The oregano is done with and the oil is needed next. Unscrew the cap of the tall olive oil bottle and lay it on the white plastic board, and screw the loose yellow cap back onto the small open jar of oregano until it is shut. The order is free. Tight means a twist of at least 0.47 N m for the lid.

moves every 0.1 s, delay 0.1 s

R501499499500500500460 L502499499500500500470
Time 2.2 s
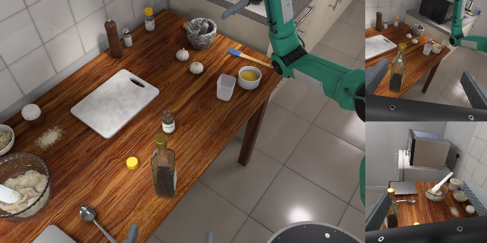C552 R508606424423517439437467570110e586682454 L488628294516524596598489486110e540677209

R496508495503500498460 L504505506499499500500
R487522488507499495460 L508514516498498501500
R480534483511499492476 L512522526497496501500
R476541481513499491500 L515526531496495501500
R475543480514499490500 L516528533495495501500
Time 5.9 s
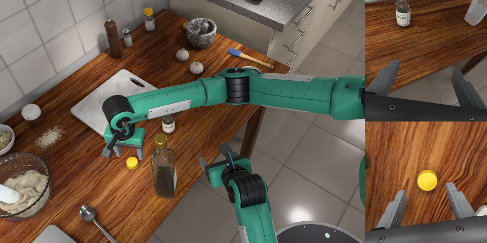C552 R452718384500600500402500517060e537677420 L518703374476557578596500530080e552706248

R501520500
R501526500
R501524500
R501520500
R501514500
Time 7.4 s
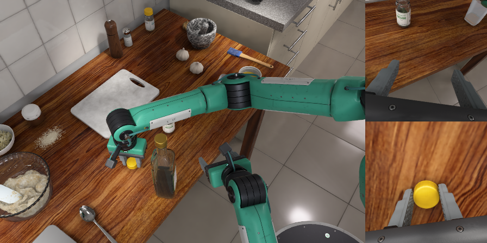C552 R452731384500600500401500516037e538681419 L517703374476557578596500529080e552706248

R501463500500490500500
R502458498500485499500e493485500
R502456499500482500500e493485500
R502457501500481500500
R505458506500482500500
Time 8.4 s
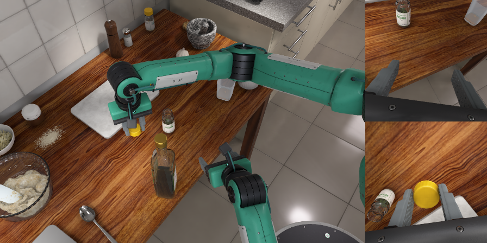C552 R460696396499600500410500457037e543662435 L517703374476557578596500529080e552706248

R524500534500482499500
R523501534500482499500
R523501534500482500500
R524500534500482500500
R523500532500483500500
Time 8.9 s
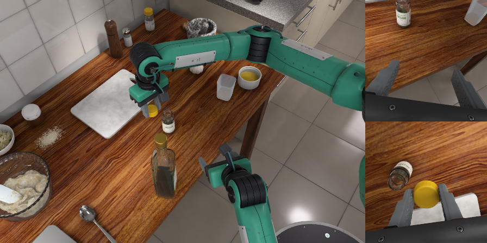C552 R472697415500600500430500429037e558658449 L517703374476557578596500529080e552706248

R519500527500486500500
R512500516500492500500
hold
hold
R500498498
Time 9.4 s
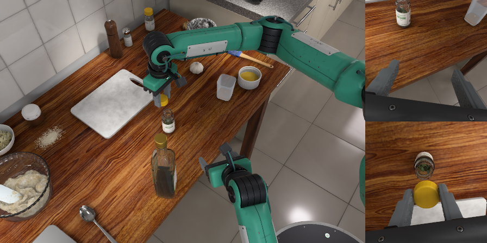C552 R477698423500600500440500420037e565656454 L517703374476557578596500529080e552706247

hold
hold
R509508494504500505500
R515516490509500511500
R515518491510500514500
R510515494509500513500
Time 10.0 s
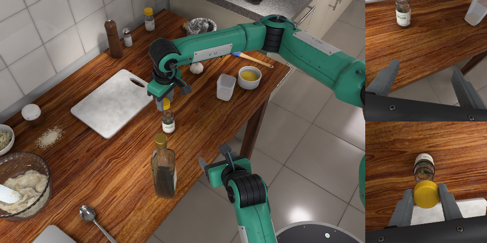C552 R481702420490599508440500420037e571656457 L517703374476557578596500529080e552707247

R505512496
R501509498502500502500
R498505501
R496502503499500500500
R497500502496500495500
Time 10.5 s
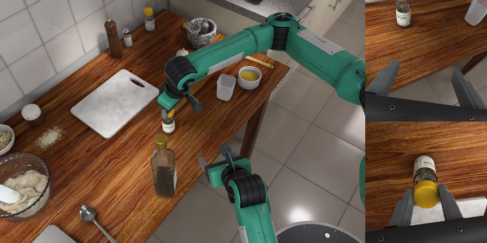C552 R482708420481597514440500420037e573656458 L517703374476557578596500529080e552706247

R500501500493500490500
R501502499490500487500
R501502499491499488500
R501500499494499492500
hold
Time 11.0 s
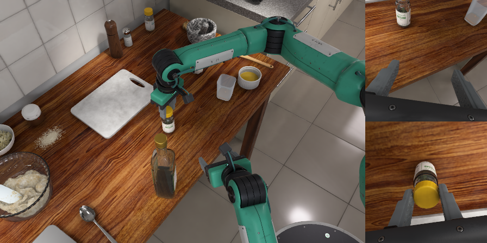C552 R481710420499600500440500420037e568659455 L517703374476557578596500530080e552706247

hold
R502499499
R502505499
R502510499501504500500
R501510499501520500500
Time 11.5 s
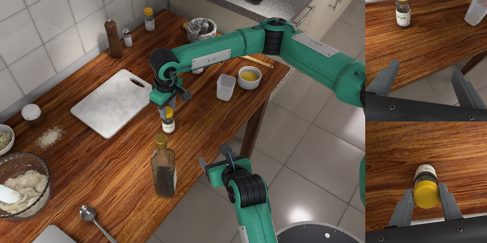C552 R481711420500600500440500420037e568659455 L518703374476557578596500529080e552706247

R501510499500538500500
R501508499500547500500
R501507500500548500500
R502506500500549500500
R502506500500549500500
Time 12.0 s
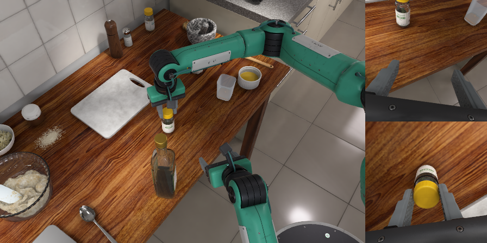C552 R481711420500600500402500480037e568660455 L518703374476557578596500529080e552706248

R502506500500549499500
R503505500500549499500
R503505499501549499500
R503506499500549498500
R503506499500549498500
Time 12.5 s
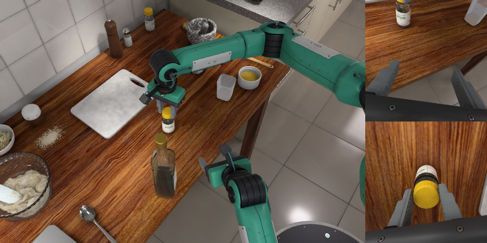C552 R481711420499600500423499564037e568662454 L518703374476557578596500529080e552706248

R503506499500549498500
R503505498500548499500
R503505498499548499500
R502506498499549499500
R501506497499549499500
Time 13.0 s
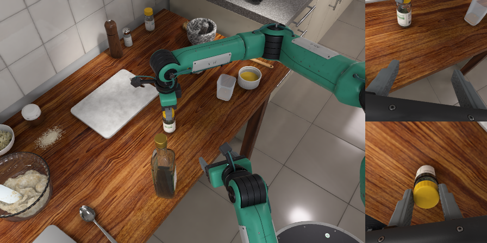C552 R482711420500600500501500600037e568663454 L518703374476557578596500529080e552706248

R501505497500548499500
R501505498499549499500
R501505499500549499500
R502506499500549500500
R502506499500542500500
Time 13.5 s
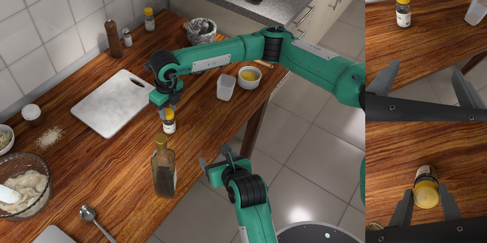C552 R481711420500600500579500562037e568665453 L518703374476557578596500530080e552706248

R501506499499523500500
hold
hold
R501496499500497500500 L499499502504500501500
R502487498500494500500 L499499504509500503500
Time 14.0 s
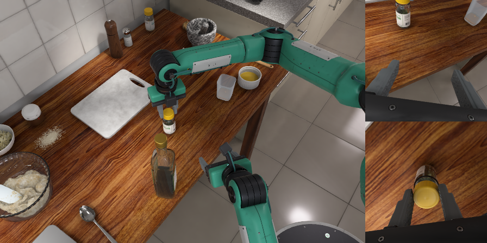C552 R482711420500600500593500537037e568666453 L518703374476557579596500529080e553707247

R507480495500489500500 L499499504511500504500
R513479490500485500500 L501498503511500504500
R517484488500483500500 L500498503510500503500
R519490486500483500500 L499499504510500503500
R521494485500483500500 L499500504511500504500
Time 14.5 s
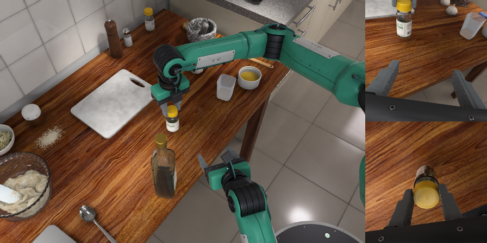C552 R487704416500600500581500558037e570662456 L517703377473540588596500529080e559713245

R521496484500483500500 L499500504511500504500
R521497484500483500500 L499500504511500503500
R521499484500483500500 L499500505509500503500
R521499484500483500500 L499504508506500502500
R521499484500483499500 L498506511
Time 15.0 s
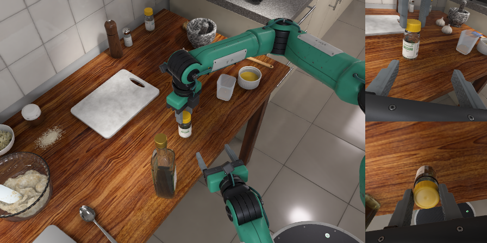C552 R497703407500600500559500581037e575660458 L515704380471522593596500529080e564717246

R521498485500483499500 L499505507
R521498485500483500500
R521498484500483500500
R520499485500484500500 L501499499
R513499491500490500500
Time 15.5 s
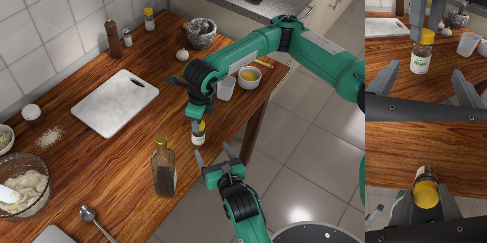C552 R508703399500600500530500595037e578659460 L515706382472521594596500529080e564717247

hold
R501498499
hold
L501500501
L499508511
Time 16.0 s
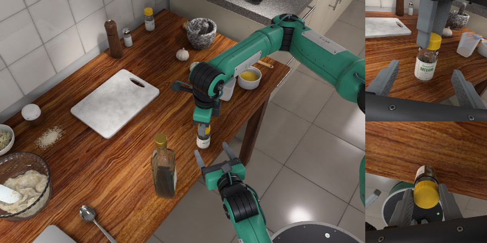C552 R510703398500600500525500597037e578659460 L515706383472521594596500529080e564717247

L496516524
L493516534
L491513537
L492509531
L493505522
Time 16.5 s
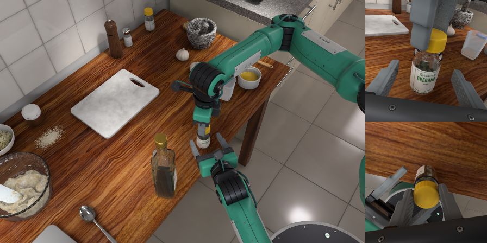C552 R510703398500600500525500597037e578659460 L511714399472521594596500529080e562713262

L497502511
hold
hold
L501498498500500500460
L501498499500500500460
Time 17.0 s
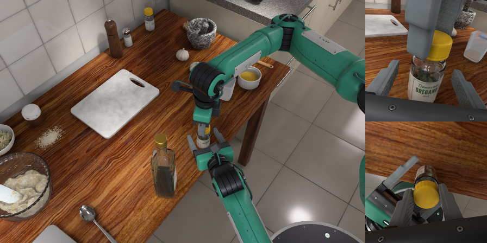C552 R510703398500600500525500597037e578659460 L510715402472521594596500529068e561712265

L501499499500500500460
L501499499500500500460
L501499499500500500490
L501499499500500500490
L501499499500500500490
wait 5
R501498499500521500500
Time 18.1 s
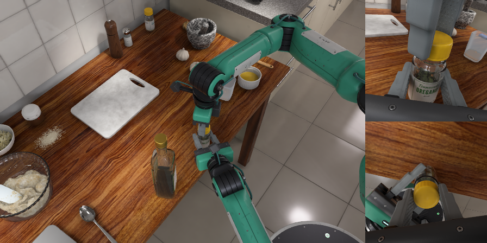C552 R510703398500600500525500597037e578659460 L510715402472521594596500529042e561712265

R501498499500542500500
R501498499500551500500
R501498499499551500500
R501498498499552500500 L502499500
R501498498499550500500
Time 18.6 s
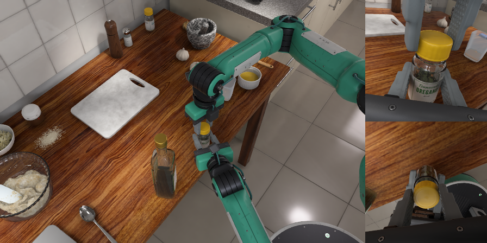C552 R510703398501600500590499543037e578660460 L509715402472521594596500529042e561712265

R501498498499536501500
R500498498499522501500
R500498498499515501500
R500498498499513501500
R500498498499513501500
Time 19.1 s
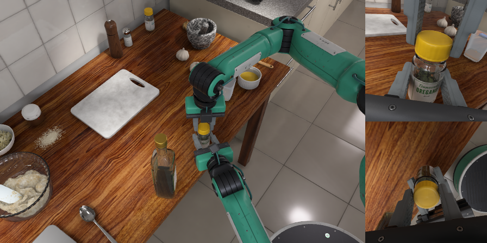C552 R510703398501600500600499499037e578660459 L509715402472521594596500529042e560711265

R500498498499513501500
R499498498499511501500
R499498498499508501500
R499498498499506502500
R501498499500500500500 L501499499500500500500
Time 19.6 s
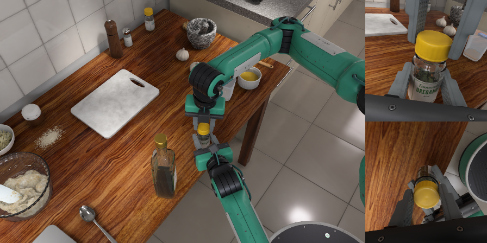C552 R510703398501600500599499484037e578661459 L509715402473521594596500528042e559711264

hold
hold
hold
hold
R501498499500502500500
R501498499500505500500
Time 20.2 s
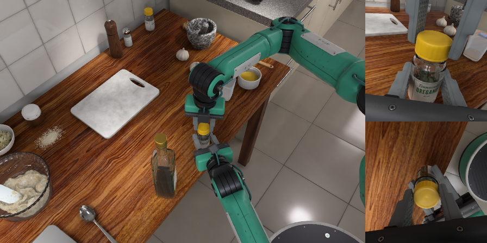C552 R510703398502600500599498485037e578661459 L509715402473521594596499528042e559711264

R501498499500506501500
R501498499500507501500
hold
hold
L500498499500498500538
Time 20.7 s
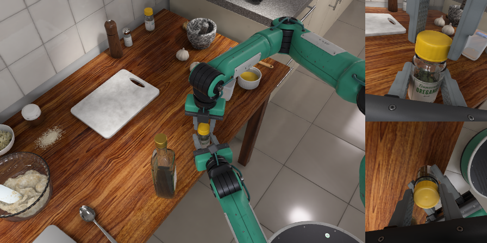C552 R510703398502600500598499479037e578661459 L510715402475522594597500526042e557709263

hold
hold
L501499500
R500498502 L502499499
R495498512 L504497491
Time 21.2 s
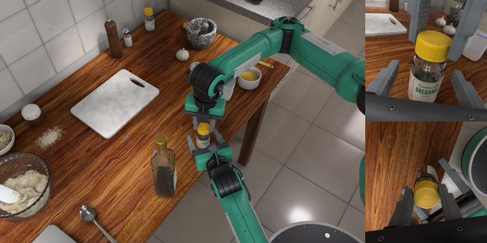C552 R510703398501600500597499477037e578661459 L510715402473522594596499527080e559711264

R487498523500501500500 L506495483
R476498528500505500500 L508494476
R467498528500508500500 L509492472
R462499524501510500500 L510490471
R459500521501511500500 L510487472
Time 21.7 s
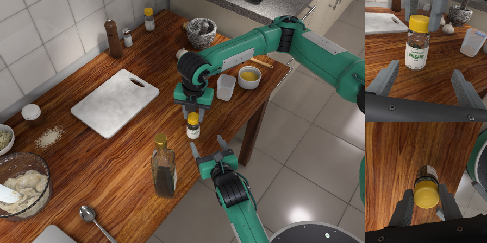C552 R498703411502600500595498469037e575662458 L513712391473522594596500528080e563716253

R461503519501510501500 L510484473
R466506516501509501500 L509481475
R479511510501507501500 L509480477
R492515504500504501500 L508480480
R500514500 L507481484e497497488
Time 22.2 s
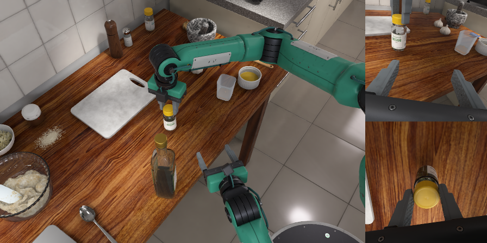C552 R482708420502600500589499454037e567667453 L517703378473522594596499528080e565718243

R501510499500501500500 L505485489e496496491
L503491494e497497495
R501500499 Le498499498
hold
L501499499
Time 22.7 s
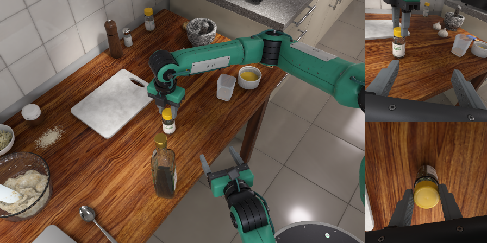C552 R482711420502600500588499453037e568667453 L518698374473522594596499528080e564717240

R501499499500500500522
hold
hold
hold
R501496499 L501497497500500500525
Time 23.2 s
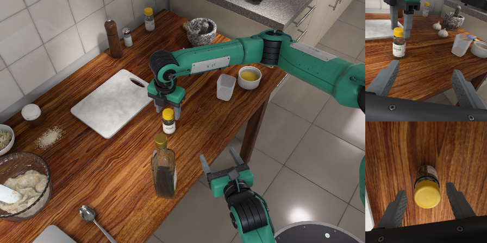C552 R482712420502600500588499453059e568668453 L518698374473522594596499528080e564717240

R501480499501499500500 L498491486498502500500
R502464496501498500500 L495483473496504500500
R503459483500495500500 L493477463494506500500
R503463469500490500500e484491493 L493474460493507500500
R502464463500488500500e480480493 L492473458493508500500
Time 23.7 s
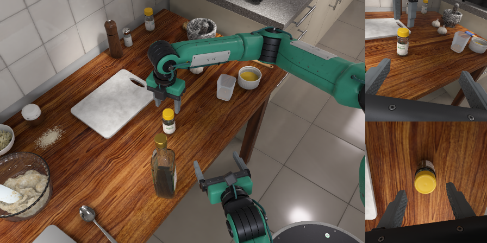C552 R482698415501600500591499458059e563664451 L515691362479528594598501522105e554706226

R502461464500488500500e480473494 L491473458493508499500
R502454472499488501500e482468495 L489474458493508499500
R501448480499488500500e484465495 L486476460493508500500
R500445486500488500500e485462494 L477481464493507500500
R500445485500488500500e485461492 L469487469493507499500
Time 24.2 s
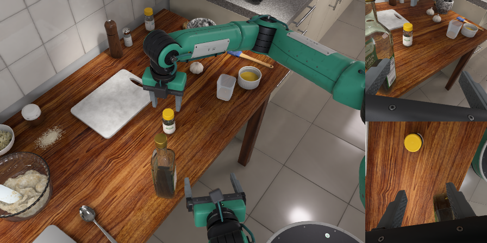C552 R482674400501600500598499480059e555646449 L508678340492540591600502508105e545688210

R500448479499488500500e485461489 L461497480493508499500e493486498
R499452471499488500500e483461485 L457506492493508500500
R499463461500488501500e480462480 L456515503493508500500
R499474452500488501500e480464477 L460522509494508499500
R500487446500488500500e481466475 L468530514494507499500
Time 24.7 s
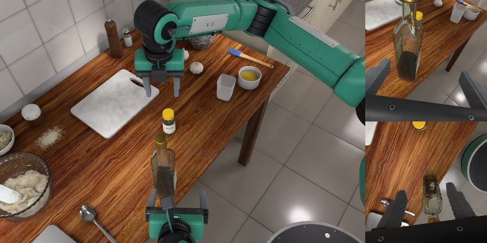C552 R480651385500600500600500502059e546625441 L486681335506551586600501493105e538679220

R500496444500488500500e481472473 L476535517494507500500
R501501450500491501500 L487533518495504500500
R501503461499494500500 L497528516497502500500
R501502478499497500500 L501516510
R501500492 L502505503
